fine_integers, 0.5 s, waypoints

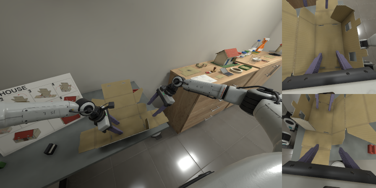R 533 -260 38, 16 50 -85, 99 -5 16, 88. L 485 -15 19, 4 -41 -91, -100 -8 0, 60. Base. Camera 148 -31 540, 72 -28 -64, -36 -93 0
53285,-25968,3778,-19854,-19755,-7126,8795,48544,-1542,1853,20754,-19143,4462,6000,0,0,0

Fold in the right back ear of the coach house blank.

55564,-22063,3740,-19823,-19796,-7210,6795,48308,-1568,980,20707,-19159,4374,6026,2,-2,-2
